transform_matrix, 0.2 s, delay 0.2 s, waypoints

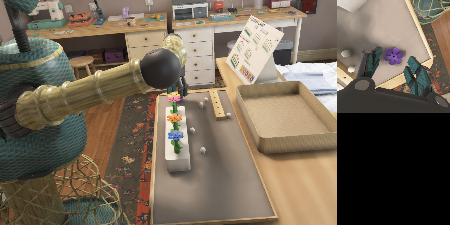R 599 179 59, 0 0 -100, -65 76 0, 68. Base. Camera 615 -1110 673, -4 87 -49, 100 0 -9
matrix: -0.760 -0.650 0.000 0.599 -0.650 0.760 0.001 0.179 0.000 0.001 -1.000 0.059; gripper: 0.068
base: 0.000 0.000 0.000

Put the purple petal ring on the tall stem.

matrix: -0.759 -0.651 0.003 0.599 -0.651 0.759 -0.001 0.179 -0.001 -0.002 -1.000 0.038
